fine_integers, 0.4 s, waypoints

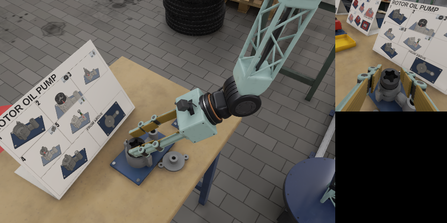R 632 -695 112, 54 -63 -55, -76 -65 0, 56. Camera 978 -331 862, -51 -37 -77, -60 80 0
63228,-69492,11168,22395,-10334,12053,5626

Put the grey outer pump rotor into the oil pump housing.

63298,-69456,10932,22333,-10425,12000,4702
